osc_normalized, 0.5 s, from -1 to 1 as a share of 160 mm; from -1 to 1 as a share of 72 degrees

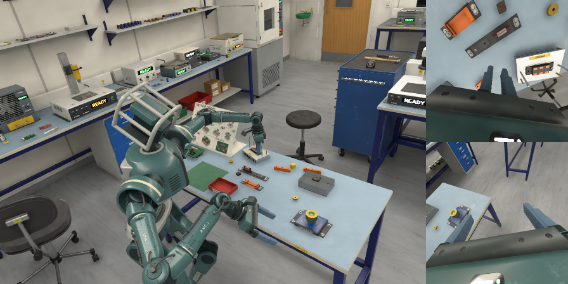R 536 -221 1072, 82 6 -57, 8 -100 0, 110. L 419 523 928, 0 0 -100, -27 96 0, 18. Base. Camera 587 -996 1883, -24 83 -50, 97 21 -12

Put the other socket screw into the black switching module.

[0.000, 0.000, 0.000, 0.000, 0.000, 0.000, -1.00, 0.089, -0.281, -0.255, 0.002, -0.002, -0.378, 0.67, 0.000, 0.000, 0.000]
